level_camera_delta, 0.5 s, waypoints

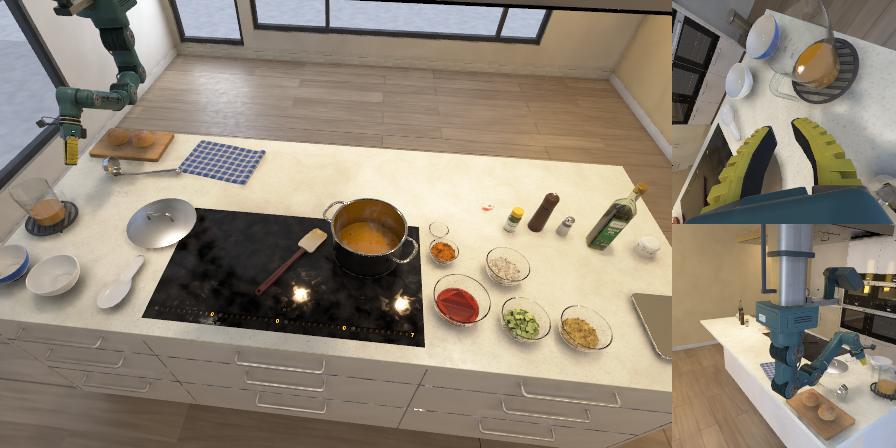R -953 889 1068, -5 73 -69, -69 47 54, 24. Base. Camera 1985, 1 75 66, 100 -1 0

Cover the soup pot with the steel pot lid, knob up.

R514496507486545453499
